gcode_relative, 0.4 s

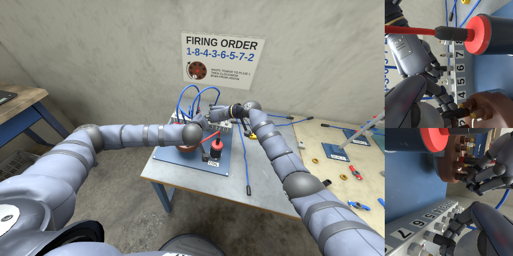R 689 51 119, 70 33 -63, -48 87 -8, 9, tips 13 35 123, 17 60 125, 5 58 125, -10 43 56, -22 42 51. L 575 128 129, 43 55 -71, -79 62 0, 8, tips 13 -34 124, 22 -57 125, 8 -59 125, -10 -43 56, -22 -42 51. Base. Camera 122 18 640, 66 16 -74, 24 -97 0

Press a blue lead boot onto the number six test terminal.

T1 G91 G1 X-2.2 Y1.0 Z3.3 A-0.3 B-0.5 C0.2 S0.0
T2 G91 G1 X0.8 Y-2.6 Z3.4 A0.6 B0.6 C-0.4 S0.0
T2 M100 (thumb) 0.4 -1.4 -1.2
M100 (base) 0.1 0.0 0.1
